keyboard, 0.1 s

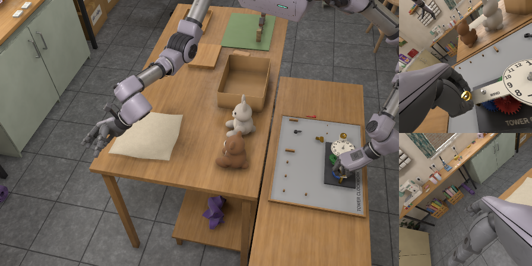R -421 951 810, -55 49 -67, -54 40 74, 96, tips 15 -12 123, 26 105 124, 5 106 125, -16 106 122, -40 102 103. L 475 1214 868, -3 100 -1, 100 3 3, 18, tips 16 -31 124, 22 -63 126, 5 -64 125, -12 -43 56, -28 -40 51. Base. Camera 1305, -5 74 67, 100 6 0

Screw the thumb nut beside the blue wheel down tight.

L> f1 w1 e11 x15
